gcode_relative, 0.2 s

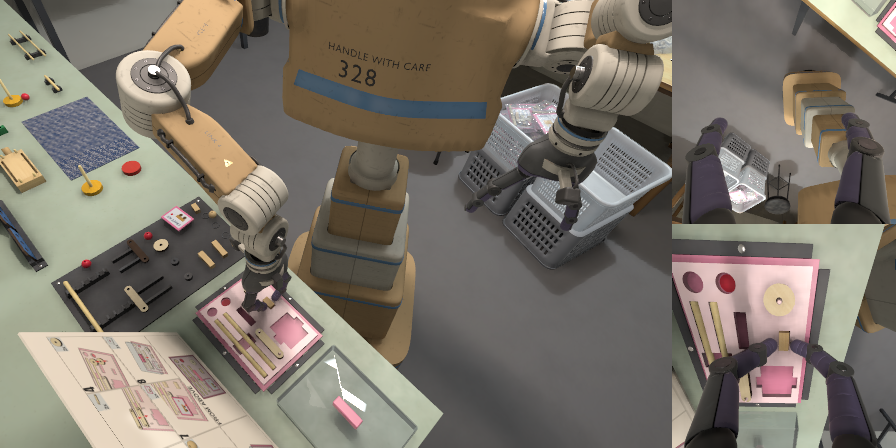R 400 -155 23, 0 1 -100, -82 57 0, 14, tips 0 -16 146, 0 15 147. L 299 233 290, 0 0 -100, 0 -100 0, 126, tips 0 75 146, 0 -74 147. Base. Camera 748 -13 757, -61 -5 -79, -18 98 8

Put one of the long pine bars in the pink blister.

T1 G91 G1 X0.0 Y0.0 Z0.0 A0.0 B0.0 C0.0 S16.1
T1 M100 (thumb) 0.0 -1.0 0.0
